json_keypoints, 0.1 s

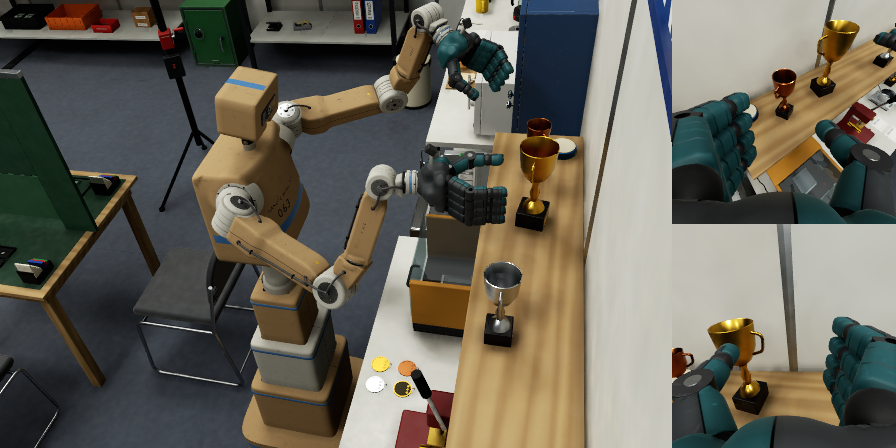R 754 -225 810, 99 12 0, 12 -99 -10, 126, tips 0 -77 181, 43 74 184, 14 74 184, -14 74 184, -43 74 184. L 692 212 813, 70 -51 -50, -59 -81 0, 88, tips 0 58 180, 43 -56 184, 14 -56 184, -14 -56 184, -43 -56 184. Camera 821 -1448 1794, -27 70 -66, 96 26 -12
{"right": {"points": [635.0, -239.6, 810.2, 745.4, -153.3, 817.5, 762.8, -297.1, 802.7], "thumb": [0.0, -77.1, 180.5], "index": [42.7, 74.2, 183.5], "middle": [14.2, 74.2, 183.5], "ring": [-14.2, 74.2, 183.5], "little": [-42.7, 74.2, 183.5]}, "left": {"points": [608.1, 273.3, 872.9, 660.2, 168.4, 812.8, 724.0, 255.8, 812.8], "thumb": [0.0, 58.5, 180.2], "index": [42.7, -55.5, 183.7], "middle": [14.2, -55.5, 183.7], "ring": [-14.2, -55.5, 183.7], "little": [-42.7, -55.5, 183.7]}}

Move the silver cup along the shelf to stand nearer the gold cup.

{"right": {"points": [624.9, -253.4, 820.5, 747.1, -184.1, 817.9, 741.6, -329.2, 801.5], "thumb": [0.0, -77.7, 180.4], "index": [42.7, 74.6, 183.5], "middle": [14.2, 74.6, 183.5], "ring": [-14.2, 74.6, 183.5], "little": [-42.7, 74.6, 183.5]}, "left": {"points": [607.3, 273.0, 873.2, 659.2, 167.8, 813.0, 723.4, 255.9, 813.2], "thumb": [0.0, 59.1, 180.2], "index": [42.7, -56.2, 183.7], "middle": [14.2, -56.2, 183.7], "ring": [-14.2, -56.2, 183.7], "little": [-42.7, -56.2, 183.7]}}
